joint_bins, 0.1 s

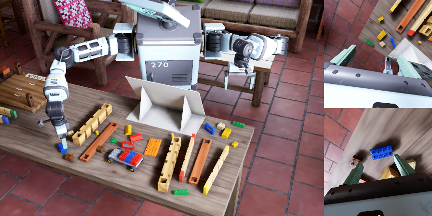R joints 116 67 -118 76 96 -67 -110, 489 -545 63, -1 -2 -100, -88 -47 2, 82. L joints 125 71 -81 123 105 -105 54, 380 337 314, 0 0 -100, 0 -100 0, 110. Torso joints 443. Base. Camera 1851 13 1244, -81 -3 -58, -2 100 -2

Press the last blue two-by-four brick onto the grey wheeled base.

127 128 128 127 128 130 126 189 128 128 128 128 128 128 128 255 128 128 128 128
